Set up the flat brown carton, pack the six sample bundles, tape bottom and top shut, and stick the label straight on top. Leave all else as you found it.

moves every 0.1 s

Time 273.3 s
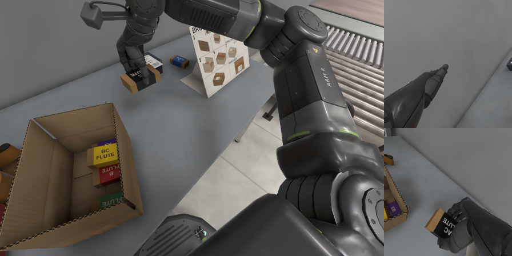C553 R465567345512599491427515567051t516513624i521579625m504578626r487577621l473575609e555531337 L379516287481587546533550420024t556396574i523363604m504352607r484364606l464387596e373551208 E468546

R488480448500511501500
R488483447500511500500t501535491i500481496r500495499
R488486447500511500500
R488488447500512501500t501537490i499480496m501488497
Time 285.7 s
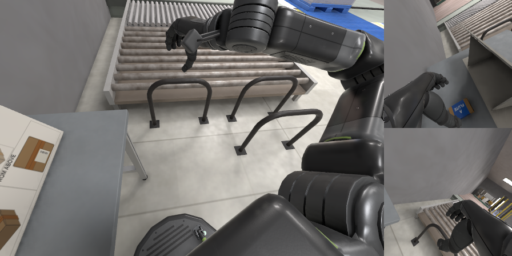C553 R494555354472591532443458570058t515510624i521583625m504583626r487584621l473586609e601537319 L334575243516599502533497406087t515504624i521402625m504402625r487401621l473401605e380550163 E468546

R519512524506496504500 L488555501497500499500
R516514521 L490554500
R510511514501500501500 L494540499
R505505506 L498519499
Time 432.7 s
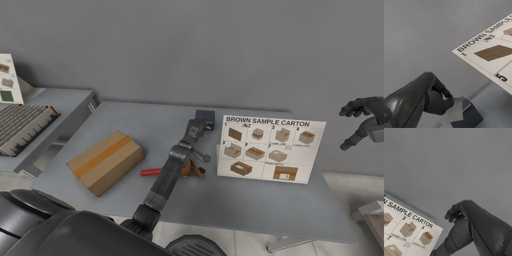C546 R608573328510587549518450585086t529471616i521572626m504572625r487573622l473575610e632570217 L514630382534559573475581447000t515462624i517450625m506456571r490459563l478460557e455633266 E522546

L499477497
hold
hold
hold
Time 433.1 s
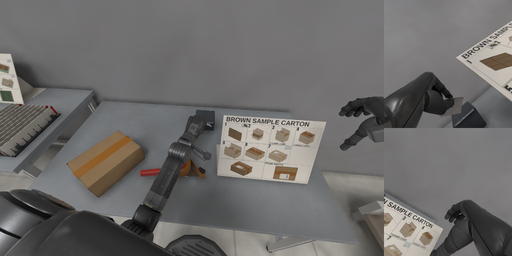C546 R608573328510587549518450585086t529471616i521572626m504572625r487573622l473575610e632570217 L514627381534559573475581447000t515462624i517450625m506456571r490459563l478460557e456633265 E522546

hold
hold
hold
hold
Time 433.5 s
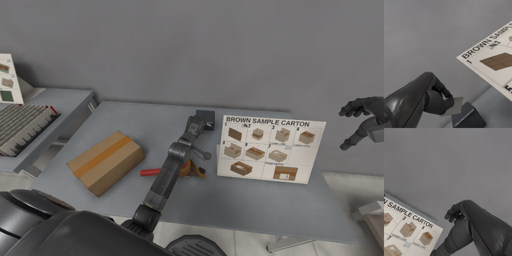C546 R608573328510587549518450585086t529471616i521572626m504572625r487573622l473575610e632570217 L514627381534559573475581447000t515462624i517450625m506456571r490459563l478460557e456633265 E522546

L499482501
L499464501e501499509
L499454500e499498514
L498456499
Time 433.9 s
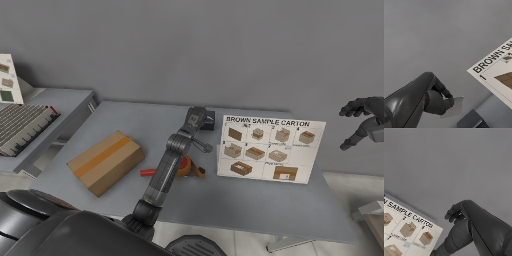C546 R608573328510587549518450585086t529471616i521572626m504572625r487573622l473575610e632570217 L514612381535559573475581447000t515462624i517450625m506456571r490459563l478460557e456632269 E522546

L499456500e498496520
L499460500e493495523
L498474500e494497516
Le498499506
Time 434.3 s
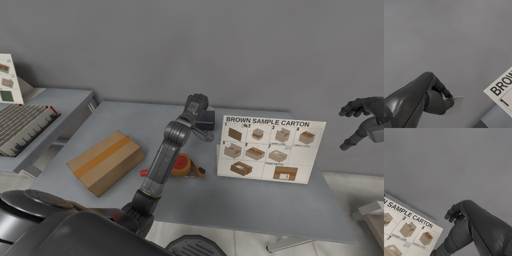C546 R608573328510587549518450585086t529471616i521572626m504572625r487573622l473575610e632570217 L513599381534559573475581447000t515462624i517450625m506456571r490459563l478460557e454630277 E522546

L499499500
hold
hold
B498505504
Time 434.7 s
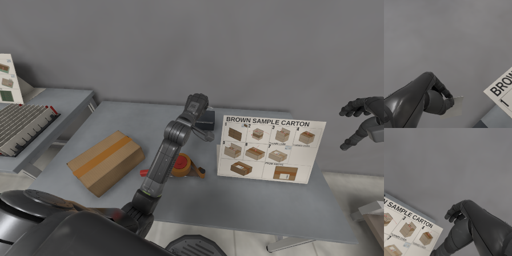C546 R609573328510587549518450585086t529471616i521572626m504572625r487573622l473575610e632570217 L514599381535559573475581447000t515462624i517450625m506456571r490459563l478460557e454630277 E522546

B494514510
B490524518
B486533525
B482542532
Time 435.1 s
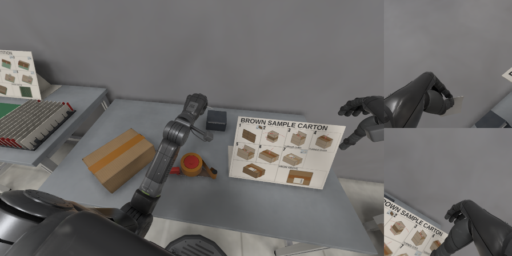C546 R607573328510587549518450585086t529471616i521572626m504572625r487573622l473575610e633570216 L512599381534559573475581447000t515462624i517450625m506456571r490459563l478460557e455630277 E522546

B478549538
B475554542
B473558546
B471561548
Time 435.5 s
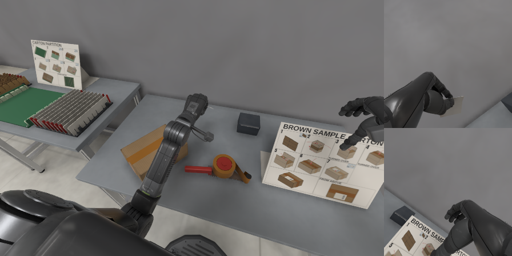C546 R608573328510587549518450585086t529471616i521572626m504572625r487573622l473575610e635570215 L513599381535559573475581447000t515462624i517450625m506456571r490459563l478460557e458630277 E522546

B471562549
B471562549
B472560547
B474556544
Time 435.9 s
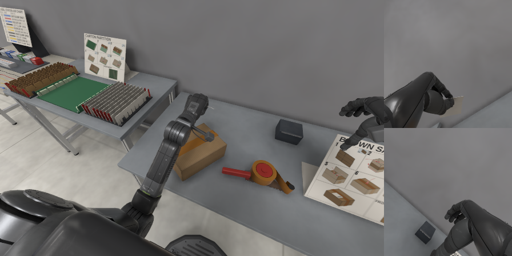C546 R609573328510587549518450585086t529471616i521572626m504572625r487573622l473575610e636570215 L514599381535559573475581447000t515462624i517450625m506456571r490459563l478460557e459630277 E522546

B477551540
B480546535
B483538529
B488528522
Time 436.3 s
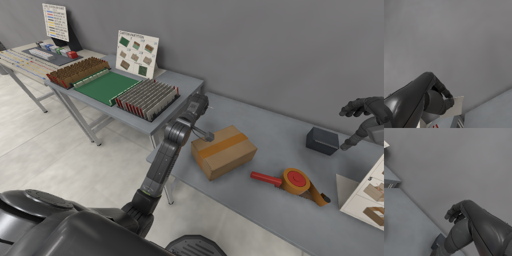C546 R609573328510587549518450585086t529471616i521572626m504572625r487573622l473575610e636570216 L514599381535559573475581447000t515462624i517450625m506456571r490459563l478460557e458630277 E522546

B492519515
B496510507
hold
hold
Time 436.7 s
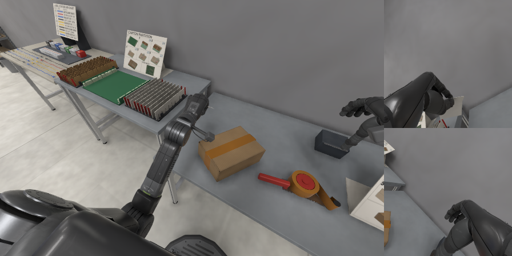C546 R609573328510587549518450585086t529471616i521572626m504572625r487573622l473575610e633570217 L514599381535559573475581447000t515462624i517450625m506456571r490459563l478460557e455630277 E522546

hold
hold
hold
hold
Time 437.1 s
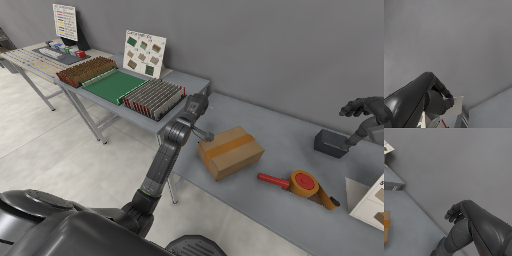C546 R608573328510587549518450585086t529471616i521572626m504572625r487573622l473575610e632570217 L513599381535559573475581447000t515462624i517450625m506456571r490459563l478460557e454630277 E522546

hold
hold
R499499500
E487501
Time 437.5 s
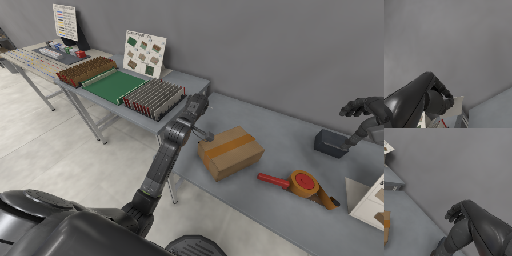C546 R608573328510587549518450585086t529471616i521572626m504572625r487573622l473575610e632570217 L513599381534559573475581447000t515462624i517450625m506456571r490459563l478460557e454630277 E522546

E461503
E430505
E409507
E409507
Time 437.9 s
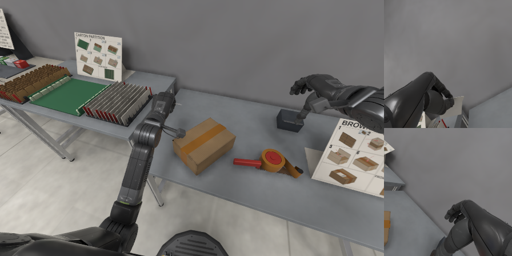C547 R576572355496587550493450586086t529471616i521572626m504572625r487573622l473575610e631570255 L471599379513559580490581442000t515462624i517450625m506456571r490459563l478460557e443630263 E506547

E431505
hold
hold
hold
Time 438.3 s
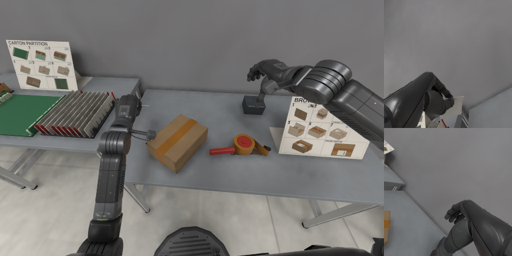C548 R552572367487587548478450584086t529471616i521572626m504572625r487573622l473575610e624569279 L444598372498559581501581441000t515462624i517450625m506456571r490459563l478460557e438630252 E495548

hold
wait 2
Rt503502501i500504500m499506501r500505501l499503499
Rt538537502i503547491m499565491r496559487l489538485
Rt555577487i505566477m500574483r495567480l488543480
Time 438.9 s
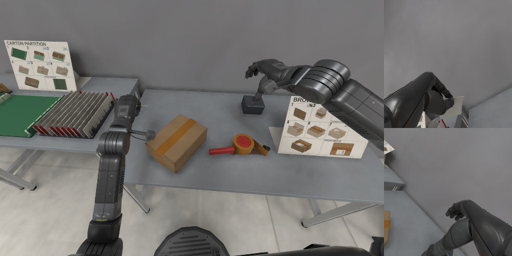C548 R552572367487587548477450584096t551488619i523598624m503608628r485606621l467596605e624569280 L443598371498559581501581441000t515462624i517450625m506456571r490459563l478460557e438630252 E495548

Rt539607466i505556476
Rt493601457i503529478m501522485l497513490
Ri501510489m500509491r500508492l499507493
Rt474529486m500507492r500505495
